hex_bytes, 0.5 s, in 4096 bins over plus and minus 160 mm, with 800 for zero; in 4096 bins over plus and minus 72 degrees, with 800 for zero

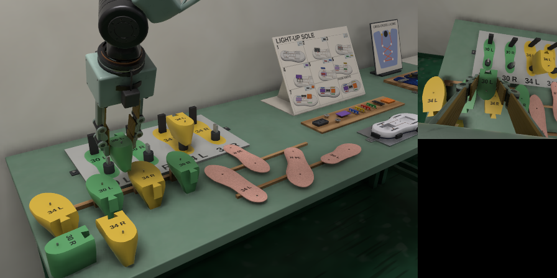R -217 419 819, -20 91 36, 85 -3 53, 53. Camera 570, 0 45 89, 100 0 0

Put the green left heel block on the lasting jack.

C2B7EAA8E80A80281BC13
